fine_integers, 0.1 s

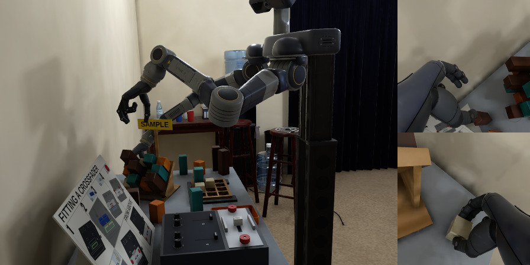R 655 -184 876, -5 21 -98, 97 26 0, 33, tips 15 23 124, 24 71 125, 6 71 125, -10 40 65, -21 39 59. L 600 151 1182, 0 1 -100, -99 15 0, 52, tips 15 -13 124, 24 -81 125, 6 -80 125, -10 -40 67, -21 -39 59. Base. Camera 465 1320 1378, -7 -97 -21, -100 8 -4
65545,-18368,87619,-18074,-23535,-1965,3311,1517,2282,12388,2375,7097,12514,619,7089,12501,-970,3986,6512,-2138,3922,5858,60039,15119,118236,-20412,23837,97,5185,1526,-1344,12426,2375,-8061,12527,608,-7996,12484,-964,-3998,6658,-2143,-3893,5931,0,0,0

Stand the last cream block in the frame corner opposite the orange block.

65572,-18385,87632,-18084,-23530,-1969,1732,1813,5564,11246,2173,5439,12067,526,5432,11899,-970,3985,6214,-2029,3906,5563,60054,15126,118228,-20416,23842,95,5191,1537,-1327,12427,2372,-8050,12593,610,-8005,12483,-969,-3998,6666,-2127,-3892,5915,-1,2,-2
